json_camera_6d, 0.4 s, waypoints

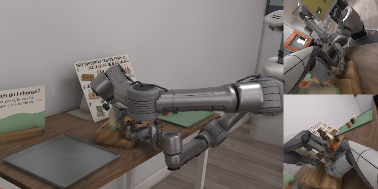R -51 166 1601, -94 13 31, 27 -25 93, 11, tips 15 32 134, 17 69 135, 7 49 68, -11 46 60. L -57 134 1590, -5 83 56, -98 8 -20, 12, tips 16 -36 133, 25 -64 135, 7 -64 136, -11 -46 60. Base. Camera 1497, 7 -96 -28
{"right": {"position": [-0.051, 0.166, 1.601], "rotation": [-0.196, -0.959, -0.206, 0.267, -0.255, 0.929], "gripper": 0.011, "thumb": [0.015, 0.032, 0.134], "index": [0.017, 0.069, 0.135], "middle": [0.007, 0.049, 0.068], "ring": [-0.011, 0.046, 0.060]}, "left": {"position": [-0.057, 0.134, 1.590], "rotation": [0.209, 0.557, -0.803, -0.976, 0.076, -0.202], "gripper": 0.012, "thumb": [0.016, -0.036, 0.133], "index": [0.025, -0.064, 0.135], "middle": [0.007, -0.064, 0.136], "ring": [-0.011, -0.046, 0.060]}, "base": [0.000, 0.000, 0.000]}

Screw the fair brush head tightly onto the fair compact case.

{"right": {"position": [-0.051, 0.166, 1.600], "rotation": [-0.195, -0.959, -0.206, 0.266, -0.254, 0.930], "gripper": 0.000, "thumb": [0.018, 0.048, 0.129], "index": [0.019, 0.056, 0.131], "middle": [0.007, 0.048, 0.068], "ring": [-0.011, 0.046, 0.060]}, "left": {"position": [-0.056, 0.134, 1.590], "rotation": [0.088, 0.548, -0.832, -0.996, 0.040, -0.079], "gripper": 0.001, "thumb": [0.015, -0.052, 0.128], "index": [0.024, -0.055, 0.132], "middle": [0.006, -0.055, 0.131], "ring": [-0.011, -0.046, 0.060]}, "base": [0.000, 0.000, 0.000]}
